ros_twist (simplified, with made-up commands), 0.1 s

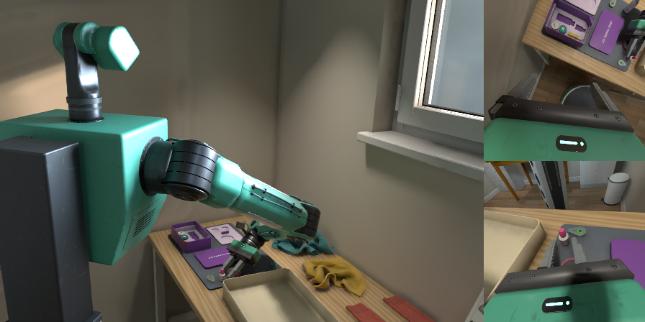R 455 -204 29, -79 37 -48, 43 91 -1, 30. L 475 141 219, 35 -24 -91, -53 -85 2, 110. Base. Camera -774 -633 812, 92 28 -28, 30 -95 2

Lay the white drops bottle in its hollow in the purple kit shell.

right_twist: {linear: {x: -0.018, y: 0.004, z: -0.012}, angular: {x: 0.00, y: 0.00, z: 0.00}}
right_gripper: {position: 0.030}
left_twist: {linear: {x: 0.000, y: 0.000, z: 0.000}, angular: {x: 0.00, y: 0.00, z: 0.00}}
left_gripper: {position: 0.110}
cmd_vel: {linear: {x: 0.000, y: 0.000}, angular: {z: 0.00}}
